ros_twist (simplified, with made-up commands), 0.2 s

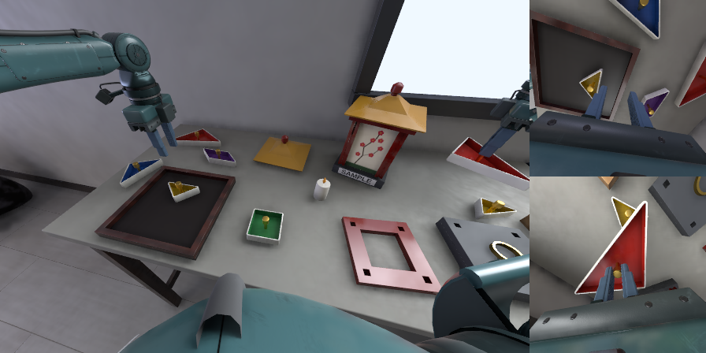R 385 -634 939, -1 0 -100, -54 84 1, 14. L 559 173 927, 1 -1 -100, 95 -32 1, 38. Base. Head -10 42. Camera 112 -15 1185, 73 -13 -67, -17 -99 0

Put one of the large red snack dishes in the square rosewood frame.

right_twist: {linear: {x: 0.000, y: 0.000, z: 0.000}, angular: {x: 0.00, y: 0.00, z: 0.00}}
right_gripper: {position: 0.000}
left_twist: {linear: {x: 0.000, y: 0.000, z: 0.000}, angular: {x: 0.00, y: 0.00, z: 0.00}}
left_gripper: {position: 0.038}
cmd_vel: {linear: {x: 0.096, y: 0.152}, angular: {z: -0.23}}
head: {pan: 0.00, tilt: 0.00}
